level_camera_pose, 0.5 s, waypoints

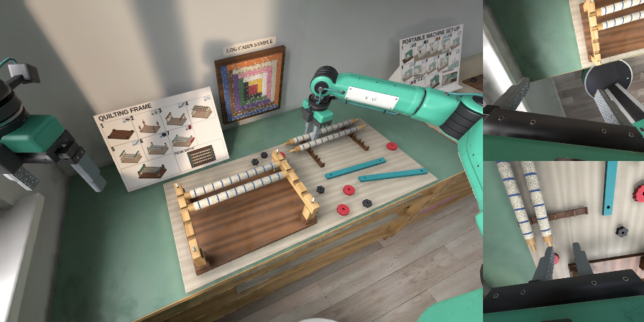R 231 564 626, 0 100 0, 37 0 -93, 31. L -308 283 218, 0 100 0, 100 0 -6, 110. Base. Camera 709, -4 75 67, 100 5 0
R558641406500600500537500407031 L423571305500600500600500494110 B500500500

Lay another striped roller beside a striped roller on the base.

R588656431500600500537500407031
